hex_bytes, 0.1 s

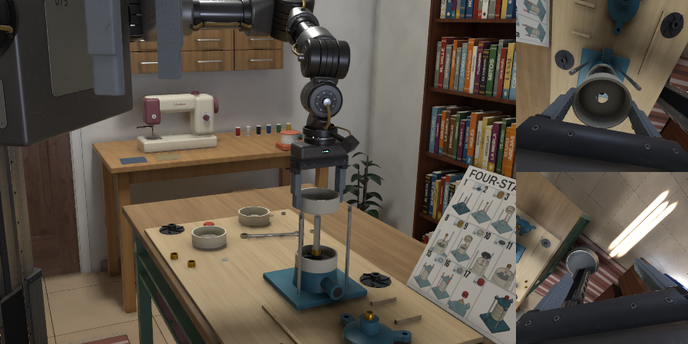R -94 43 477, 0 100 0, -22 0 -98, 110. L 126 363 1138, 0 100 0, -91 0 -41, 89. Base. Camera 579, 0 26 97, 100 0 0

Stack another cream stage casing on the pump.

8008008008008008000007FE8048038008008003C9800800800
